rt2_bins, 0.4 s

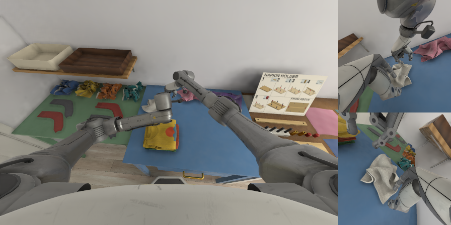R 758 -6 842, 14 -1 -99, 10 100 0, 18, tips 15 27 134, 16 74 135, 7 47 80, -11 44 71. L 612 26 912, 11 -8 -99, -96 -26 -9, 17, tips 15 -27 134, 17 -74 135, 7 -47 80, -11 -44 71. Base. Head 0 54. Camera 130 1 1499, 58 0 -81, 0 -100 0

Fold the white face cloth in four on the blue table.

0 128 129 123 128 128 128 211 128 128 128 128 128 128 128 128 128 128 128 128 128 128 124 128 128 128 213 128 128 128 128 128 128 128 128 128 128 128 128 128 128 128 128 128
